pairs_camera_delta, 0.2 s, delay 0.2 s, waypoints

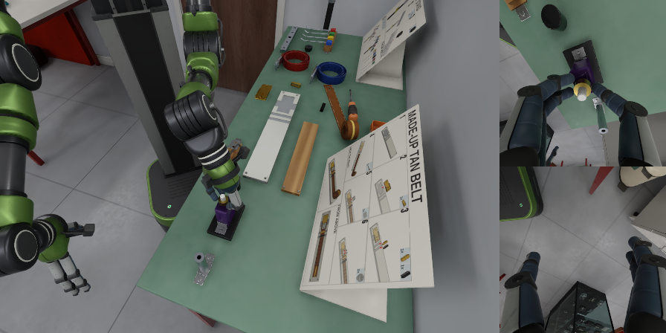R -400 214 599, 1 61 79, 33 74 -58, 126, tips 0 -75 146, 12 74 147, -12 74 147. L -63 80 618, -3 59 81, 70 59 -40, 25, tips 0 22 145, 12 -20 146, -12 -20 146. Base. Camera 1507, -1 -61 -79

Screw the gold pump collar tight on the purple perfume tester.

R: position x=+0 y=+1 z=+0 rotation rx=-0.1 ry=+0.0 rz=+0.0 | L: position x=+1 y=+0 z=-1 rotation rx=-0.5 ry=-35.5 rz=-46.3 grip=+2 thumb thumb_x=+0 thumb_y=+1 thumb_z=+0 index index_x=+0 index_y=-2 index_z=+0 middle middle_x=+0 middle_y=-2 middle_z=+0 | base forward=+0 left=+1 turn_left=-0.1
